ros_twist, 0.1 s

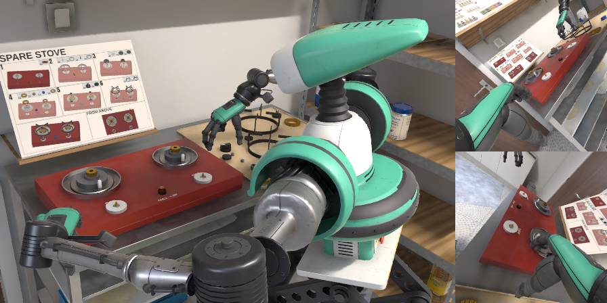R 435 -218 122, 0 1 -100, 63 78 1, 89, tips 15 -6 125, 24 99 126, 6 99 126, -10 40 66, -21 39 60. L 479 382 120, 23 -32 -92, -52 76 -39, 90, tips 15 6 125, 21 -99 126, 4 -99 125, -12 -100 122, -28 -99 104. Base. Camera -115 938 729, 38 -81 -44, -89 -44 5

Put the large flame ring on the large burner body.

right_twist: {linear: {x: -0.106, y: -0.065, z: -0.031}, angular: {x: 0.03, y: 0.04, z: 0.67}}
right_gripper: {position: 0.089}
right_thumb: {thumb_x: 0.000, thumb_y: 0.000, thumb_z: 0.000}
right_index: {index_x: 0.000, index_y: 0.000, index_z: 0.000}
right_middle: {middle_x: 0.000, middle_y: 0.000, middle_z: 0.000}
right_ring: {ring_x: 0.000, ring_y: 0.000, ring_z: 0.000}
right_little: {little_x: 0.000, little_y: 0.000, little_z: 0.000}
left_twist: {linear: {x: 0.000, y: 0.000, z: 0.000}, angular: {x: 0.00, y: 0.00, z: 0.00}}
left_gripper: {position: 0.090}
left_thumb: {thumb_x: 0.000, thumb_y: 0.000, thumb_z: 0.000}
left_index: {index_x: 0.000, index_y: 0.000, index_z: 0.000}
left_middle: {middle_x: 0.000, middle_y: 0.000, middle_z: 0.000}
left_ring: {ring_x: 0.000, ring_y: 0.000, ring_z: 0.000}
left_little: {little_x: 0.000, little_y: 0.000, little_z: 0.000}
cmd_vel: {linear: {x: 0.000, y: 0.000}, angular: {z: 0.00}}
